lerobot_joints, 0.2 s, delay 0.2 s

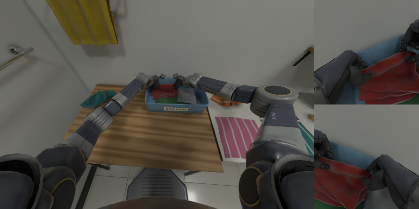R joints 30 82 -108 62 62 -27 66, 703 -137 72, 15 33 -93, 99 -11 13, 0, tips 15 37 123, 16 60 125, 7 45 63, -10 43 56, -22 42 51. L joints 5 59 -56 49 34 -44 42, 713 -10 64, 12 -34 -93, -99 1 -13, 1, tips 15 -35 124, 16 -57 126, 7 -45 63, -11 -43 56, -22 -42 51. Torso joints 501. Base. Head 0 52. Camera 111 0 615, 61 0 -79, 0 -100 0
{"right_j1.pos": 30.5, "right_j2.pos": 82.3, "right_j3.pos": -107.9, "right_j4.pos": 62.4, "right_j5.pos": 61.7, "right_j6.pos": -26.7, "right_j7.pos": 66.1, "right_grip.pos": 0, "right_thumb_x.pos": 15.1, "right_thumb_y.pos": 37.2, "right_thumb_z.pos": 122.7, "right_index_x.pos": 16.5, "right_index_y.pos": 59.5, "right_index_z.pos": 124.7, "right_middle_x.pos": 6.8, "right_middle_y.pos": 44.7, "right_middle_z.pos": 62.8, "right_ring_x.pos": -10.1, "right_ring_y.pos": 42.9, "right_ring_z.pos": 55.8, "right_little_x.pos": -22.0, "right_little_y.pos": 42.1, "right_little_z.pos": 50.9, "left_j1.pos": 5.5, "left_j2.pos": 59.3, "left_j3.pos": -55.7, "left_j4.pos": 48.5, "left_j5.pos": 33.8, "left_j6.pos": -44.1, "left_j7.pos": 42.3, "left_grip.pos": 1, "left_thumb_x.pos": 15.4, "left_thumb_y.pos": -35.3, "left_thumb_z.pos": 124.2, "left_index_x.pos": 16.1, "left_index_y.pos": -57.4, "left_index_z.pos": 125.8, "left_middle_x.pos": 6.5, "left_middle_y.pos": -45.1, "left_middle_z.pos": 62.8, "left_ring_x.pos": -10.6, "left_ring_y.pos": -43.4, "left_ring_z.pos": 56.0, "left_little_x.pos": -21.7, "left_little_y.pos": -41.8, "left_little_z.pos": 50.8, "t1.pos": 501.0, "forward.pos": 0.0, "left.pos": 0.0, "turn_left.pos": 0.0, "pan.pos": 0.0, "tilt.pos": 52.0}

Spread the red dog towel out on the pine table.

{"right_j1.pos": 33.5, "right_j2.pos": 87.1, "right_j3.pos": -107.0, "right_j4.pos": 68.9, "right_j5.pos": 63.0, "right_j6.pos": -30.1, "right_j7.pos": 67.9, "right_grip.pos": 0, "right_thumb_x.pos": 15.7, "right_thumb_y.pos": 45.0, "right_thumb_z.pos": 120.4, "right_index_x.pos": 17.8, "right_index_y.pos": 49.2, "right_index_z.pos": 121.2, "right_middle_x.pos": 6.7, "right_middle_y.pos": 44.5, "right_middle_z.pos": 63.5, "right_ring_x.pos": -9.9, "right_ring_y.pos": 42.7, "right_ring_z.pos": 55.8, "right_little_x.pos": -21.4, "right_little_y.pos": 41.3, "right_little_z.pos": 51.1, "left_j1.pos": 7.9, "left_j2.pos": 60.7, "left_j3.pos": -56.7, "left_j4.pos": 56.0, "left_j5.pos": 33.6, "left_j6.pos": -50.3, "left_j7.pos": 45.3, "left_grip.pos": 0, "left_thumb_x.pos": 15.4, "left_thumb_y.pos": -41.8, "left_thumb_z.pos": 122.7, "left_index_x.pos": 17.1, "left_index_y.pos": -50.0, "left_index_z.pos": 123.3, "left_middle_x.pos": 6.6, "left_middle_y.pos": -44.6, "left_middle_z.pos": 64.3, "left_ring_x.pos": -10.6, "left_ring_y.pos": -42.4, "left_ring_z.pos": 57.0, "left_little_x.pos": -21.7, "left_little_y.pos": -41.3, "left_little_z.pos": 52.3, "t1.pos": 501.3, "forward.pos": 0.2, "left.pos": -0.1, "turn_left.pos": 0.0, "pan.pos": 0.0, "tilt.pos": 52.0}
